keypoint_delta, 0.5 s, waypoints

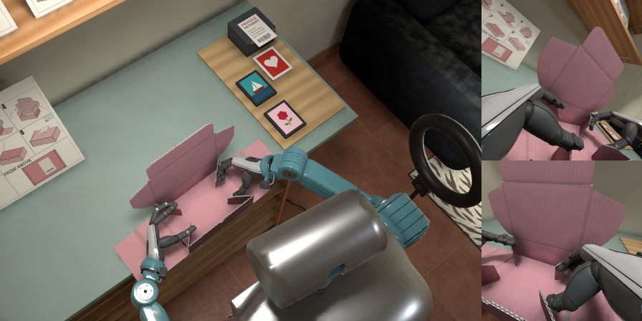R -1 1313 540, -46 81 -38, -64 0 77, 50, tips 14 15 124, 21 80 125, 4 80 126. L -129 1297 435, 75 17 64, 64 6 -77, 72, tips 19 -6 127, 21 -88 129, 11 -98 125. Base. Camera 2191, 2 90 43, 100 -3 0

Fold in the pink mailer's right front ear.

R511467510506503498500503505t502497500i500500500m501500499 L499510500504497495498502503t496502499i501495498m494502500 B500499500
